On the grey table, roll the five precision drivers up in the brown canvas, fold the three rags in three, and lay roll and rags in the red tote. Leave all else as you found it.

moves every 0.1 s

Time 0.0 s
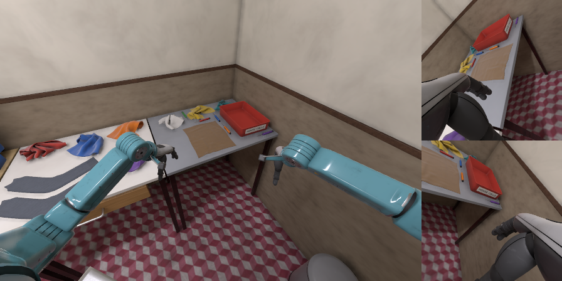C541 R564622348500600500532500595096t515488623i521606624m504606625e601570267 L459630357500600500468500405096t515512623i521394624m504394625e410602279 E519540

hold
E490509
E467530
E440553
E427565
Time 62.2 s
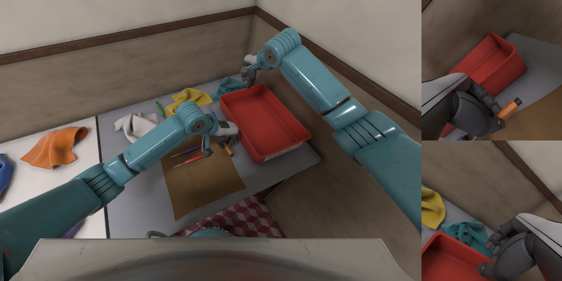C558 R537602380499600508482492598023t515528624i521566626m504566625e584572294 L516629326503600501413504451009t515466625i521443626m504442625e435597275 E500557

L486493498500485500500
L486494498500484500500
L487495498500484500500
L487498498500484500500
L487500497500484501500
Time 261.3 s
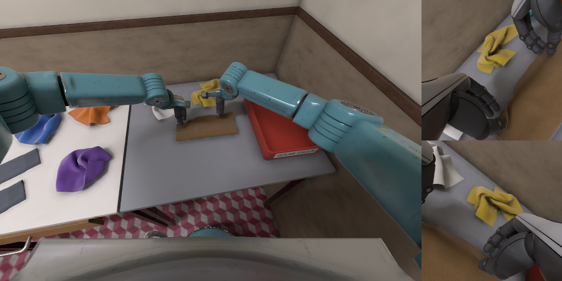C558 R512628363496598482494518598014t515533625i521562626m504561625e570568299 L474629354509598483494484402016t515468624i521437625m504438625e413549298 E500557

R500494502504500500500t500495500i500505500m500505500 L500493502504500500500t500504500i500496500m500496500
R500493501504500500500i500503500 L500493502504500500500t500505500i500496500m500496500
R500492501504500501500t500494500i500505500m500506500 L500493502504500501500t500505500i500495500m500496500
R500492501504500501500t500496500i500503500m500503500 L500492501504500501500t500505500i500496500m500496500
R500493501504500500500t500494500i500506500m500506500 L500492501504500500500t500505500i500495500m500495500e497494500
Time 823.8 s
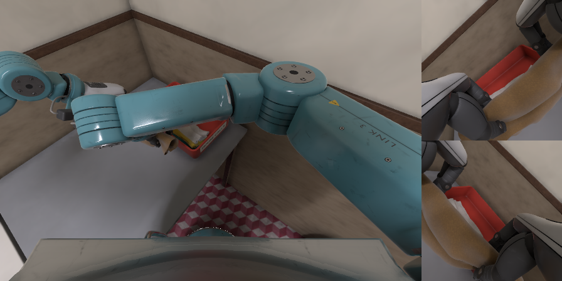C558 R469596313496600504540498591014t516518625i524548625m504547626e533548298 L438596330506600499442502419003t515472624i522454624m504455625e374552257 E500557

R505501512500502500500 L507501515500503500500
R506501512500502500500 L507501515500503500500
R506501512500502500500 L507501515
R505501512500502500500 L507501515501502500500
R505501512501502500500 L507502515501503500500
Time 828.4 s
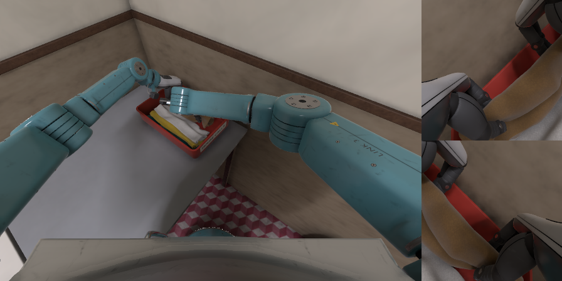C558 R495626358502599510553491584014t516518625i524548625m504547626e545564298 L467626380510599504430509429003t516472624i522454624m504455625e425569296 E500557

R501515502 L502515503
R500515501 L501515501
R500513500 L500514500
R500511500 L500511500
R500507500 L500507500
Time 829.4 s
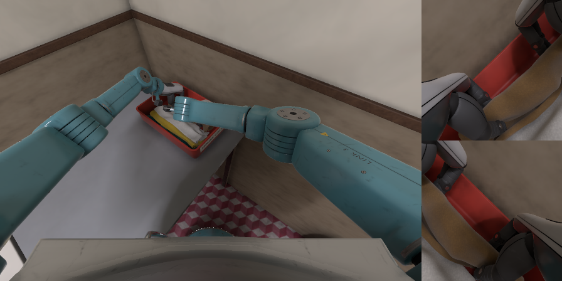C558 R496634359501599510553490584014t515518625i524548625m504547626e542569295 L468635381510599504430510429003t516472624i522453624m504455625e432571296 E500557

R500501499501500499500t500516498i497505500m500510500 Lt500493500i500490502m500490501
R500500499t500517499i498509500m500510499 L500500501501500500500t500492501i500490501m500488501
Rt500511499i499513501m501512499 Lt500499500i500485500m500487500
R500500500501500500500t500513498i499509498m500508499 L499500500501500499500t500495500i499492499m500493500
R500499500t500505498i498511496m500511499 Lt499502499i499489498m500493500
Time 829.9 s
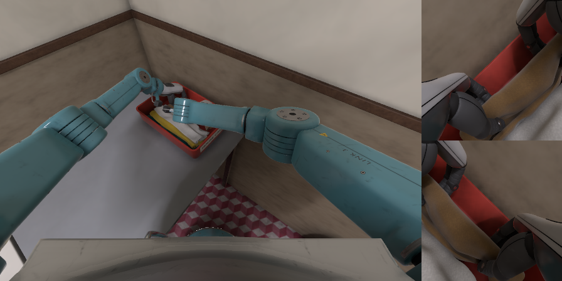C558 R496634359502599512553489584016t515531625i521563626m504562625e542569295 L468635381511599505431511429013t515467625i521438626m504440625e431571296 E500557

R500499500501500499500t500505499i499506497m500507500 L500499500501500499500t500500499i500499500m500498500
Rt500497499i499510497m500510499 Lt500507500i500495500m500494500
R500499500t500494500i500508499m500503500 Lt500504500i500500501m500498500
R500499500501500500500t499487500i500508501m500505501 L499499500501500500500t500508500i500494500m500493500
R500499500t500490500i501501502m500501501 Lt500502500i500499500m500498500
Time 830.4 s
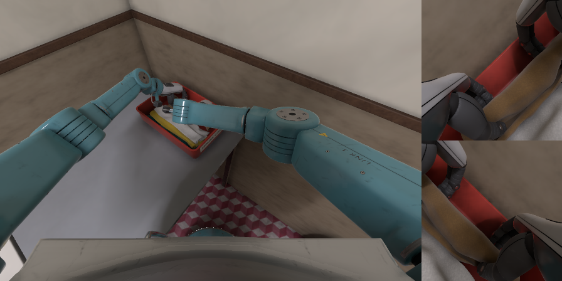C558 R496634359503599513553487584034t515525624i520576623m504572625e542569295 L468634381512599507431513429026t515474624i521433626m504433626e430572295 E500557

R500500500501500499500t500490501i501501503m500505501 L500500499501500499500t500506500i500494500m500493500
R500500500t500495501m500503500 Lt500502500i500499500m500498500
Rt500495501i500503501m500505500 L500500500t500507500i500493500m500493500
R500499500t500497500 Lt500506500
Li500495500
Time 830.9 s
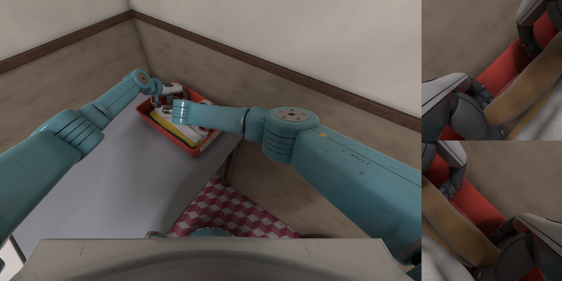C558 R496634359504599514553486584047t515516625i521578626m504578625e542569295 L468634381513599507431514429040t515480624i521426626m504425626e429573295 E500557

R500499500501500499500m500501500
Lt500503500
R500500500500500500500
hold
hold
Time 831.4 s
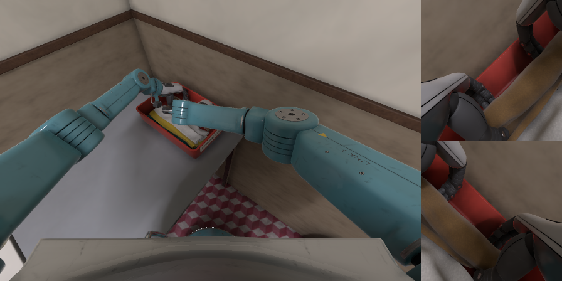C558 R496634359504599515553485583048t515515624i521578626m504578625e542569295 L468634381513599507431514429043t515482624i521425626m504424626e430572295 E500557

hold
R499498499t500498500i500502500m500502500 L499498499t501504501i500498500m500498500
R499496498 L499496498t501505501i500497500m500497500
R499494498t500496500i500504500m500504500 L498495498t501505500i500496500m500496500
R499493499t500498500i500502500m500502500 L498494498t500501500i500498500m500498500
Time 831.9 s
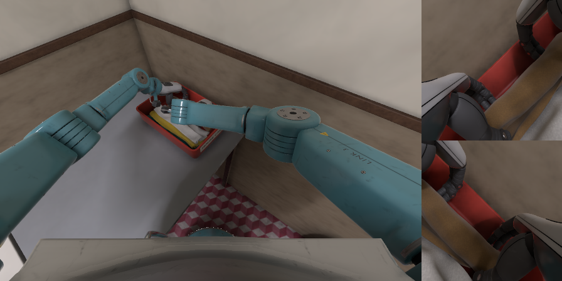C558 R496632358504599515553485584053t515513624i521581626m504581625e542569296 L467632381513599507431514429050t516487625i521421626m504421626e427573294 E500557

R499492499t500496500i500504500m500504500 L499492499t500502500i500497500m500497500
R499491499t501498500i500502500m500502500 L500490499e491495500
R500489500t501496500i500504500m500504500 L500488500t500503500i500496500m500496500
R500487500t500498500i500502500m500502500 L500487500t500501500i500498500m500498500
R500486499t500496500i500504500m500504500 L500487500t500503500i500496500m500496500
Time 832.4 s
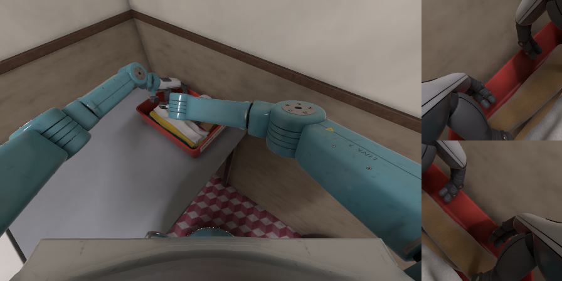C558 R495626358504599515553485584061t515509625i521585626m504585625e544567297 L467627380513599507431514429056t515489625i521418626m504417626e423571294 E500557

R499486499i500502500m500502500 L499486499i500498500m500498500
R499485499t500497500i500503500m500503500 L499485499t500503500i500497500m500497500
R499485499t500497500i500503500m500503500 L499484499500500499500t500503500i500498500
R499484498 L499483498i500498500m500498500
R498483497t500497500i500502500m500502500e502489504 L498483497t500503500i500497500m500497500
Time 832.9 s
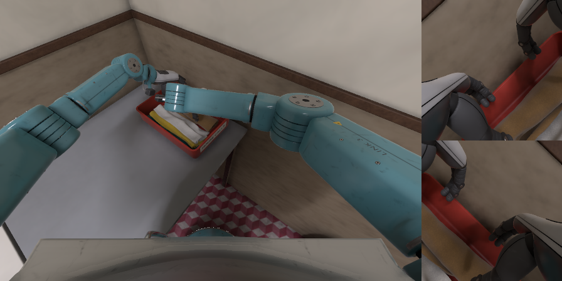C558 R495618357504599515553485583069t515505625i521589626m504589625e545564299 L467618379513599508431515429063t515492625i521414626m504414626e419569294 E500557

R497482497t500498500 L497482496i500498500
R496481496t500498500i500502500m500502500 L497481496t500502500i500498500
R496480495 L496480496m500499500
R497481495 L496481495
R498488497 L497488497
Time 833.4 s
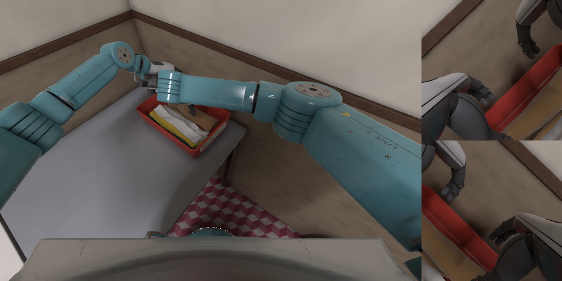C558 R493608355504599515553485583073t515503625i521591626m504591625e546559301 L465609377513599508431515429068t515494625i521412626m504412626e413566293 E500557

R499496499 L499495499
hold
hold
R498499496t500499500i500501500m500501500 L497499494t500502500i500499500m500499500
R496498490499499500500t500497500i500502500m500502500 L494498488500499501500t500503500i500497500m500497500
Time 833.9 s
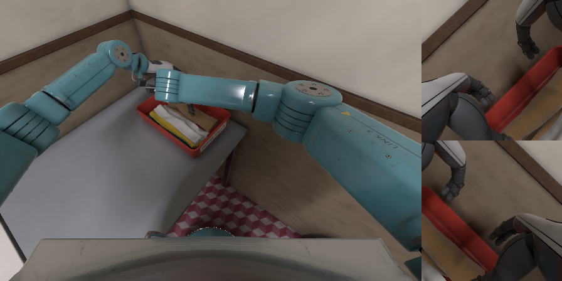C558 R493607354504599515553485583074t515503625i521591626m504591625e546558300 L464608376513599507431515429068t515495625i521412626m504412626e411565292 E500557

R493497484499498500500 L490497483499498501500
R492496481499497501500t500497500i500503500m500503500 L488496479t500504500i500496500m500496500e475498486
R490496478499497501500 L486495475499498500500
R489495476499497501500t500497500i500503500m500503500e498499500 L484494472498497501500t500504500i500496500m500496500
R488495475498497501500e497497500 L483494471498497501500
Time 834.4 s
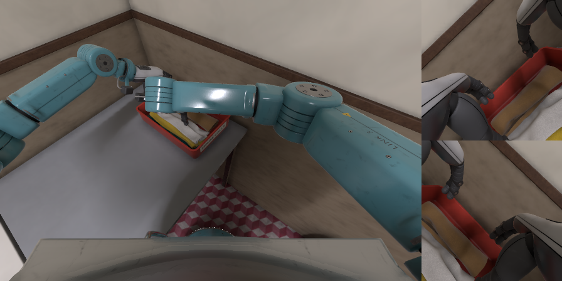C558 R487605342502599513549488587082t515498625i521596626m504595625e546559300 L457605363511599506434512426080t515500625i521406626m504406626e398565284 E500557

R489495475498497501500t500497500i500503500m500503500e496495501 L483495471498497501500t500503500i500497500m500497500
R489495475498497501500e495496500 L484495471498497500500
R489495475498497500500t500497500i500503500m500504500e494494500 L484494471498497500500t500503500i500497500m500497500
R488495475498497501500e493495500 L483493471498498501500
R488495475499497501500t500497500i500503500m500503500e492494500 L483495471498498501500t500504500i500496500m500496500
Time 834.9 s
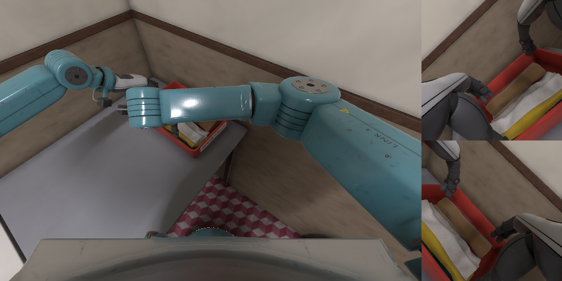C558 R481602329500599510544491589091t515494624i521600626m504600625e544556301 L448602347509599504438509422088t515505625i521402626m504402626e385561272 E500557

R489495475498497501500e492495499 L484495472498497501500
R489495475498497500500t500498500i500502500m500503500e491495498 L484494472498497501500t500503500i500497500m500496500
R489495475498497501500e490494498 L483494471498497501500
R488495475498497501500t500497499i500502499m500503500e489493498 L483494471t500503499i500497499m501496499
R489495475499497501500e489495498 L483495471498498501500
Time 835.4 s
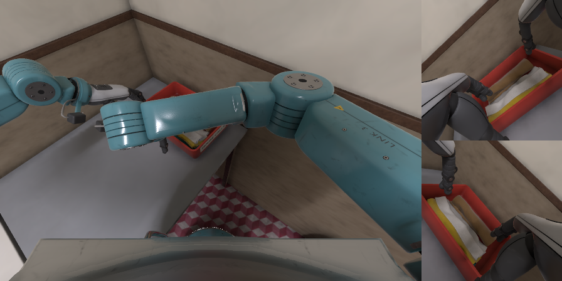C558 R475600315497600507539494592096t515491624i521601626m504603626e539553300 L439599332508600503442507419096t515509624i521398625m504397625e375555258 E500557

R489495475499497500500t501497499i500504499m500503500e488497497 L484494472498497501500t500503499i500497499m500497500
R490495477498497500500e489496497 L485494474498497500500
R490496480498497501500e490493497 L487495477498498500500i500497499
R492497484499498501500t500499500i500504499e491494497 L489496481499498501500t500502499i500498499m500499500
R494498488e493494498 L492498486
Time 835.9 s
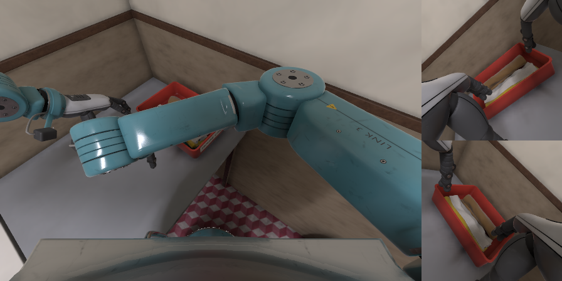C558 R470598304496600506534496594096t515488623i521605625m504606626e534551298 L432596319506600501446504416096t515511623i521396625m504394625e369546245 E500557

R497498494 L496499492t500501500
R499499498499499500500 L499500498499500500500
hold
R500500500500500500500
R500500500
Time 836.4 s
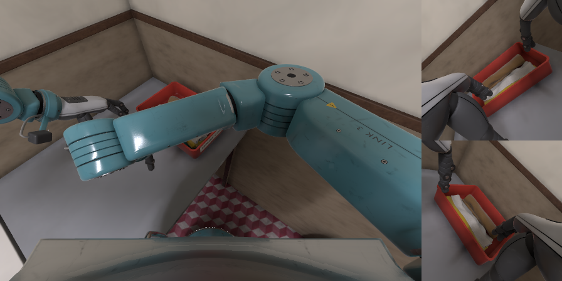C558 R470597303496600505534496594096t515488623i521606624m504606626e533549298 L431596318506600500446503416096t515512623i521398625m504394625e369544243 E500557

hold
hold
hold
hold
hold
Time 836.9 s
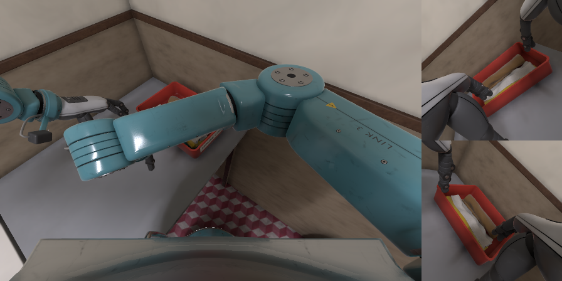C558 R470597303496600505534496594096t515488623i521606624m504606626e533550298 L431596318506600500446503416096t515512623i521398625m504394625e369544243 E500557

hold
hold
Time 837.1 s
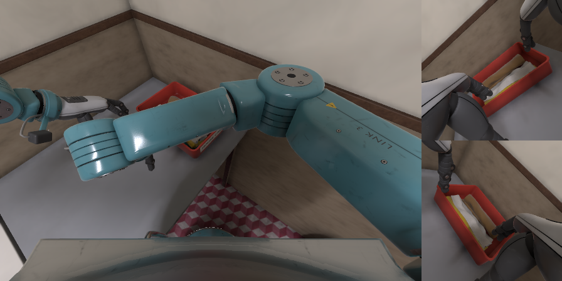C558 R470597303496600505534496594096t515488623i521606624m504606626e533550298 L431596318506600500446503416096t515512623i521398625m504394625e369544243 E500557

hold
hold
hold
hold
hold
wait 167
done
